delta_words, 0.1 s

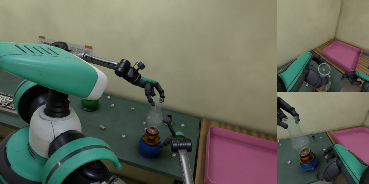R 195 690 791, -43 77 47, 74 0 67, 38, tips 15 10 124, 15 84 125, 6 43 74, -10 40 66, -21 39 60. L 148 559 918, 45 76 -46, -74 2 -68, 38, tips 15 -19 124, 24 -71 125, 6 -73 126, -10 -43 56, -22 -42 51. Base. Camera 868, 5 49 87, 99 -11 0

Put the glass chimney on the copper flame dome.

R right 0 open 1t500500500i500501500m500500500r500500500l500500499 L down 5 close 15t500482496i499507499m500510498r500500500l500500500 B500500500
